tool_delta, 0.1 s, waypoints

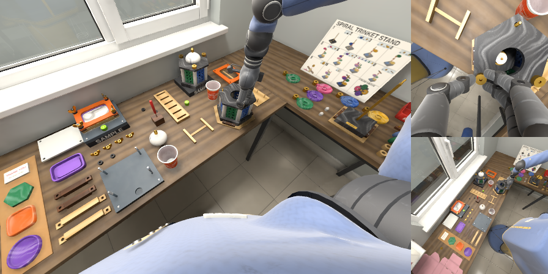R 161 491 518, -1 100 -1, 40 1 91, 15, tips 0 -19 177, 15 18 179, -15 18 179. Base. Camera 649, 0 83 56, 100 0 0

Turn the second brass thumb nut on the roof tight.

R500500500500500524485t500510495i500492497m500491496 B500500500
